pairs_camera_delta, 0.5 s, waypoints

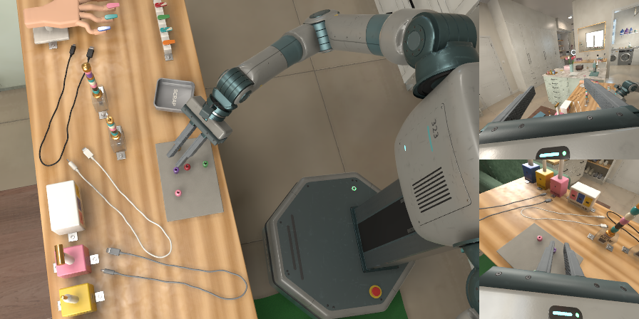R -167 -5 1301, -60 67 43, -67 -72 17, 24. L -97 315 766, -70 -68 23, 71 -64 28, 128. Base. Camera 2115, 9 -31 -95

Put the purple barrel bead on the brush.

R: position x=+6 y=+14 z=+12 rotation rx=+0.0 ry=-0.3 rz=-0.7 | L: position x=+0 y=+0 z=+0 rotation rx=+0.0 ry=-0.1 rz=+0.0 | base forward=+0 left=+0 turn_left=+0.0
